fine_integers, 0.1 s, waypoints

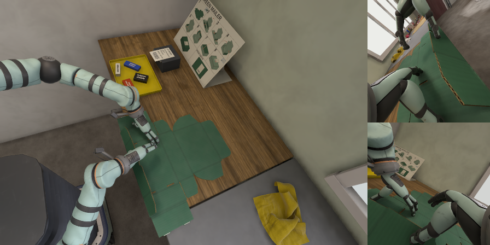R 512 34 850, 36 37 -86, 92 -2 38, 75, tips 13 -4 104, 18 83 105, 4 84 105. L 546 133 777, 1 0 -100, -41 91 -1, 81, tips 13 31 88, 17 -111 90, 2 -114 89. Base. Camera 446 -250 1557, 32 42 -85, 90 -41 14
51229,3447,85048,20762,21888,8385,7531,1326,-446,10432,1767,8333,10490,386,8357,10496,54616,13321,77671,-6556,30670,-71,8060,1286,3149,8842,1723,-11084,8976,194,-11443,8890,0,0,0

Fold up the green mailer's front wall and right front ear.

52755,3187,83773,21309,21487,8168,5852,1261,307,10563,1770,8319,10493,387,8357,10492,54371,13470,76734,-6534,30825,350,8060,1361,3050,8941,1849,-10843,9134,615,-9972,9690,-41,5,1
